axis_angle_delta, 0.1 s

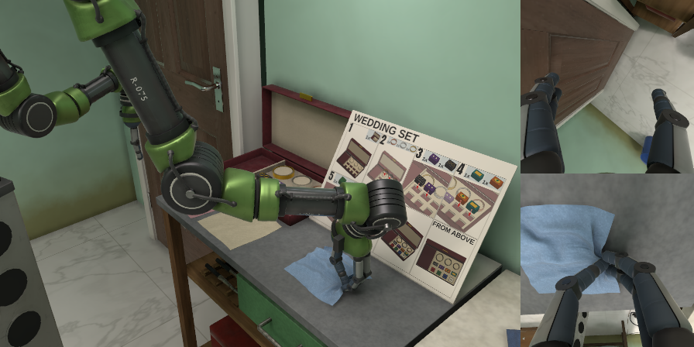R 344 -535 818, 0 0 -100, -35 -94 0, 0, tips 0 -7 147, 12 2 146, -12 4 148. L 596 221 905, 48 0 -88, -88 0 -48, 126, tips 0 75 145, 12 -74 147, -12 -74 147. Camera -424 -798 1514, 75 46 -47, 51 -86 -4

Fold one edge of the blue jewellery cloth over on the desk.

right position: 0.0 0.0 0.5; rotation: -0.80 0.55 -0.26 0.1; thumb: 0.0 1.9 -1.0; index: 0.0 -1.1 -0.5; middle: 0.0 -1.4 -0.7
left position: 0.0 -0.1 0.0; rotation: 0.05 -0.99 -0.11 0.1
